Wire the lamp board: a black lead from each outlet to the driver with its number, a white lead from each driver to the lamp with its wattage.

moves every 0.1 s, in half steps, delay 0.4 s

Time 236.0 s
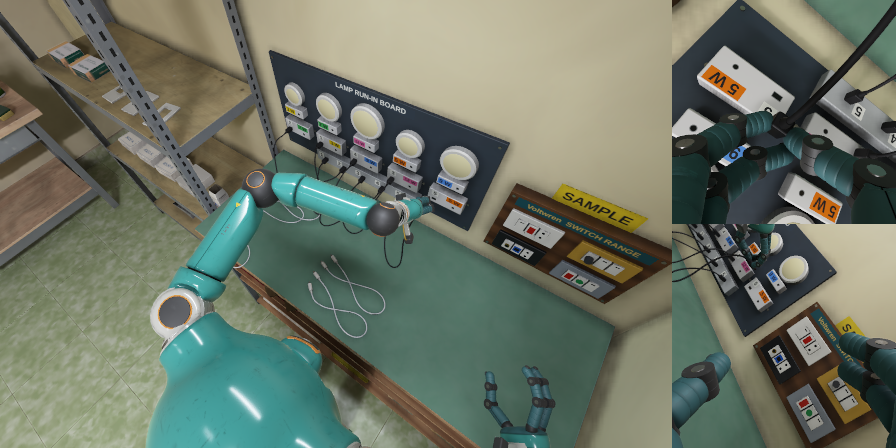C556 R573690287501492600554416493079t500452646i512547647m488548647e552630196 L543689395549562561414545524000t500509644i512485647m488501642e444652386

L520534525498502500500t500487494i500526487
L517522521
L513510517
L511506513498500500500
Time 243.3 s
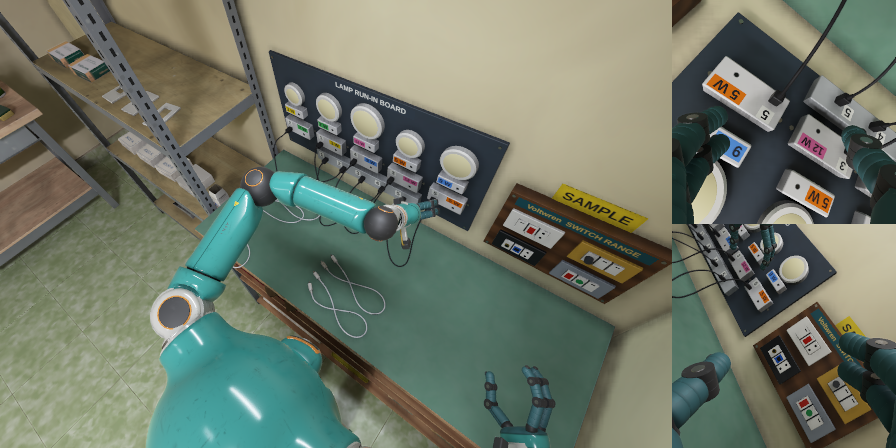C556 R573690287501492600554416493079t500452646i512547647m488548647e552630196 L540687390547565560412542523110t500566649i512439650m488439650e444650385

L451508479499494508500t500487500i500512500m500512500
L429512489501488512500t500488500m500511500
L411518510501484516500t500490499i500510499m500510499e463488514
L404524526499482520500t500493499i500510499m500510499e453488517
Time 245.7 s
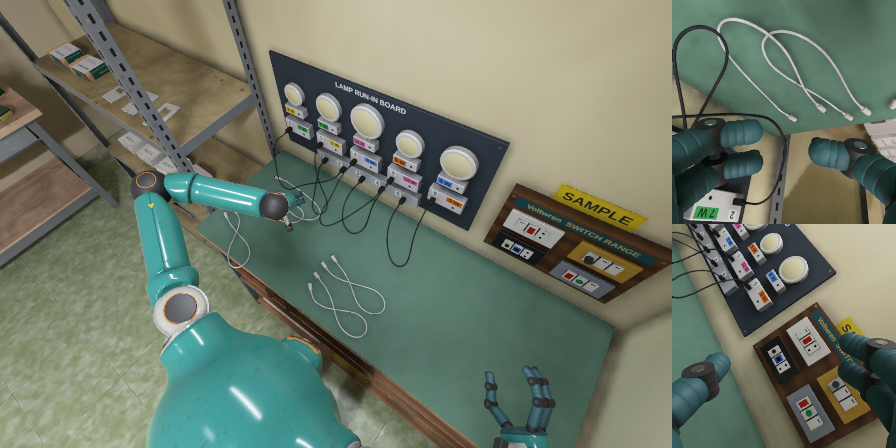C556 R573689287501492600554416493079t500452646i512547647m488548647e552630196 L437716422488577562405509471028t500524629i512479631m488479631e369651385

L400534519500484494500
L400536519498484494500
L401538517498484494500
L403538515501482492500
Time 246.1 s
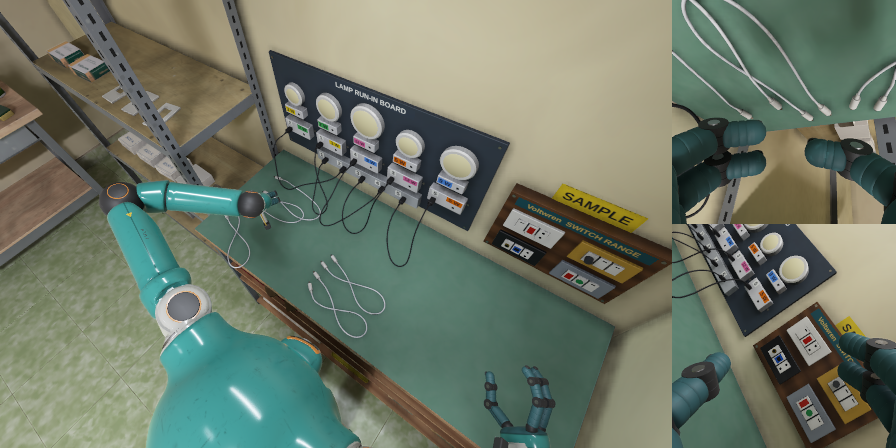C556 R573690287501492600554416493079t500452646i512547647m488548647e552630196 L415723428484579560409511461024t500522629i512480630m488481630e355649375

L409540510503482492500
L427540507503484492500
L450538505503486492500
L474524502
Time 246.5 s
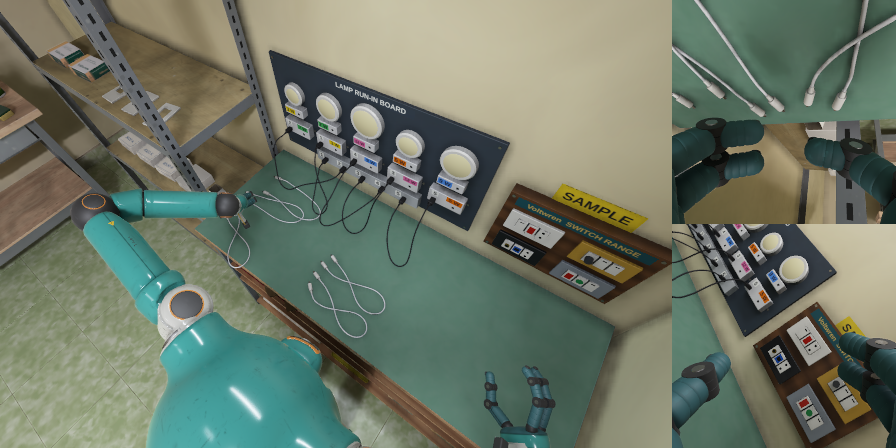C556 R573690287501492600554416493079t500452646i512547647m488548647e552630196 L393731432480580557415515450026t500522630i512479630m488480630e347646366

L492508501500498500500
L500500500
hold
hold
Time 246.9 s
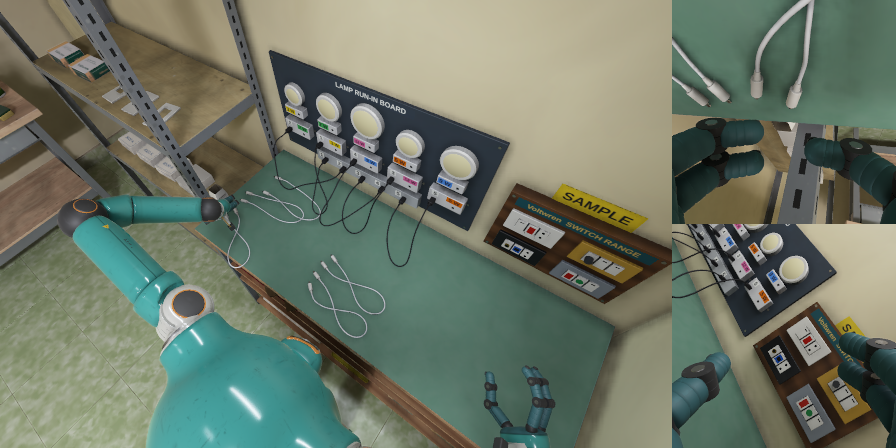C556 R573690287501492600554416493079t500452646i512547647m488548647e552630196 L379740433478580556422520440026t500522630i512479630m488480630e346646363

hold
L497514512t500499500i500501500
L495530522t500497500i500503500m500503500
L494538524t500497498i500502499m500502499
L497540520500502500500t500497500i500503500m500503500
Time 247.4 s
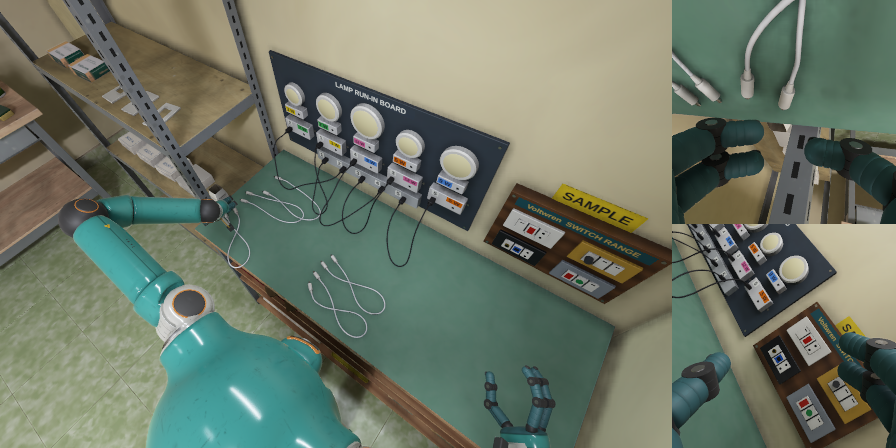C556 R573690287501492600554416493079t500452646i512547647m488548647e552630196 L378740433478580556422520440026t500522630i512479630m488480630e346646364

L497534512t500498499i500501500m500501500
L498524506t500495498i500504499m500504499
L498518502t500500499i500501500m500501500
L500514500t500497499i500504499m500504499
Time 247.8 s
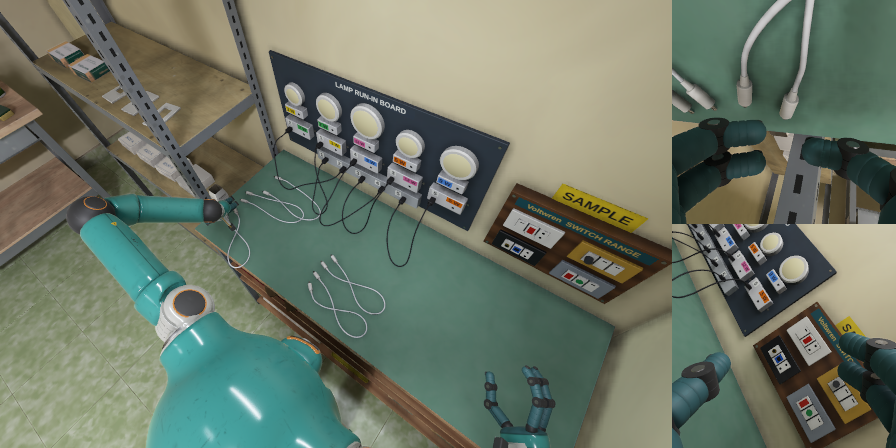C556 R573690287501492600554416493079t500452646i512547647m488548647e552630196 L377746438478580556422520440021t500519629i512481630m488481630e349649369

Lt500502502i500499501m500499501
L500502500
hold
hold
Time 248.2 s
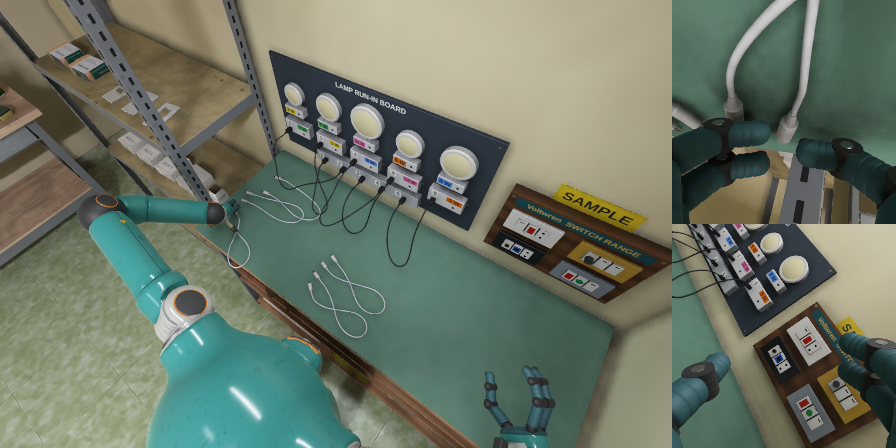C556 R573690287501492600554416493079t500452646i512547647m488548647e552630196 L377752439478580556422520441016t500517628i512484630m488484630e350652371

L500506500
L500512500t500495500i500504500m500504500
Li500505500m500505500
L498506500t500495500m500505500
Lt500497500i500504500m500505500
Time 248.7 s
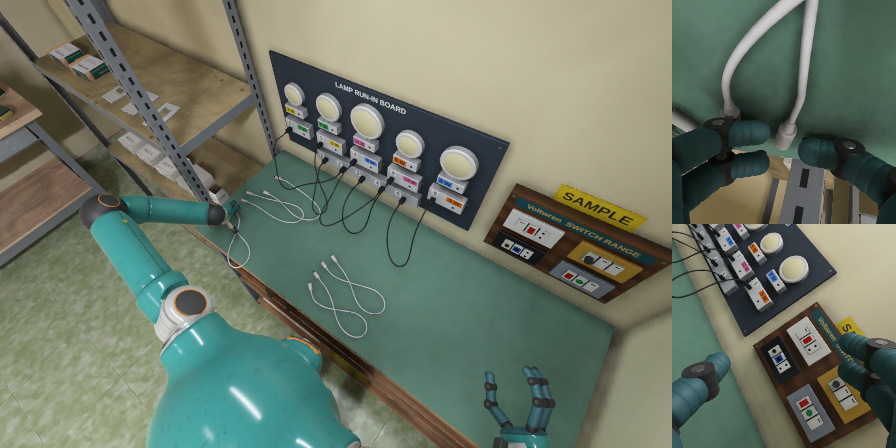C556 R573690287501492600554416493079t500452646i512547647m488548647e552630196 L377752439478580556422520441018t500518629i512483630m488483630e351652371

Lt500497500i500505500m500505500
Lt500497500m500505500
Lt500501500i500499501m500505500
Lt500500499i500500501m500500499
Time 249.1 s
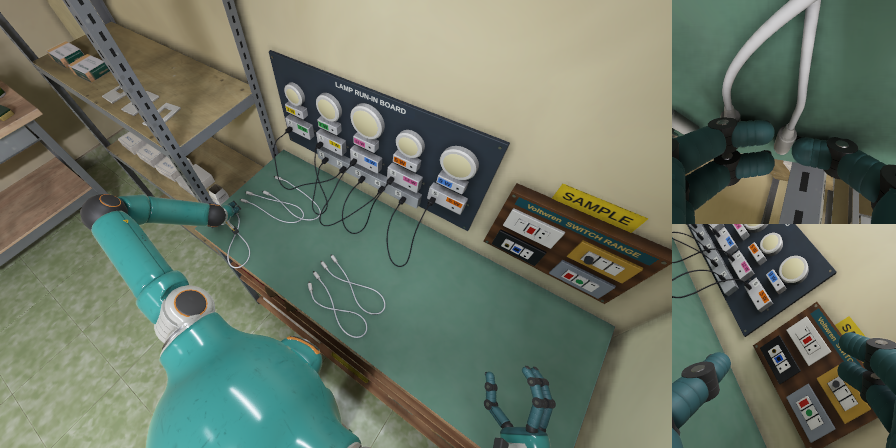C556 R573690287501492600554416493079t500452646i512547647m488548647e552630196 L377753439479580556422521441009t500513629i512486630m488488631e351652372

Lt500495496i500504498m500503498
Lt500490494i500508496m500506496
Lt500487492i500510495m500508495
Lt500488492i500511494
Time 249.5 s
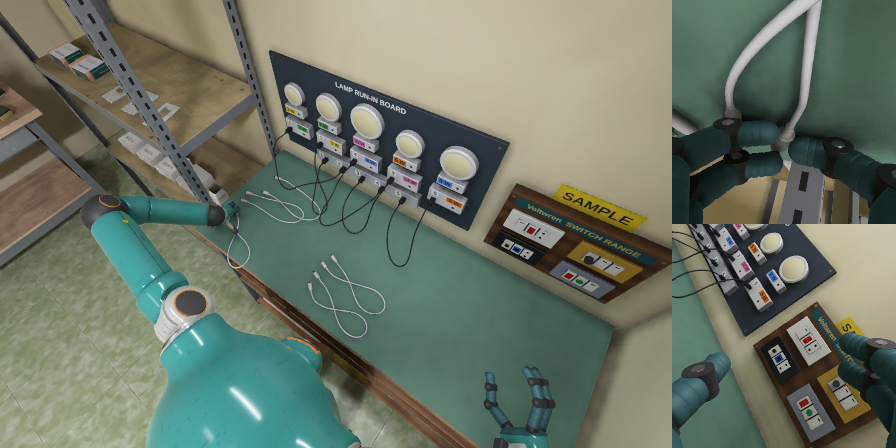C556 R573690287501492600554416493079t500452646i512547647m488548647e552630196 L377753439479580556422521441004t500512630i512488630m488493631e351652371

Lt500488492i500514494m500505498
Li500514493
Lt500488492
Li500515493
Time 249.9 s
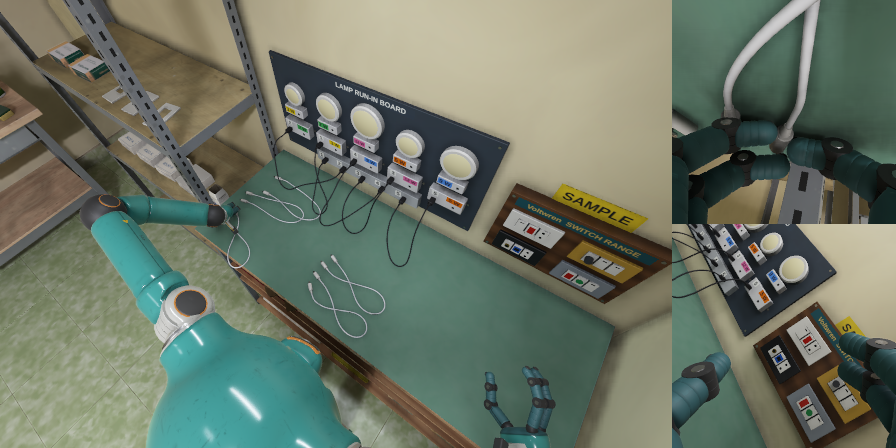C556 R573690287501492600554416493079t500452646i512547647m488548647e552630196 L377753439479580556422521441000t500510629i512487631m488499626e350652371

hold
hold
L504498496
L511490489500500502500
